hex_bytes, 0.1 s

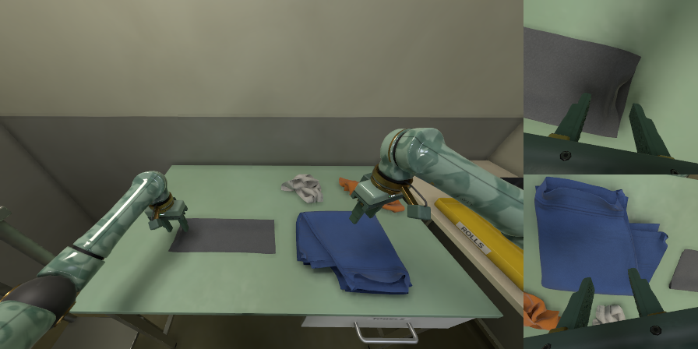R 266 369 297, -3 100 8, -94 0 -34, 44. L -303 539 377, 7 100 0, -100 7 1, 50. Base. Head 0 38. Camera 1389, 0 62 79, 100 0 0

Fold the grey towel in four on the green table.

8008008008008008009A27FD7FF7EE8008008008C7800800800800800
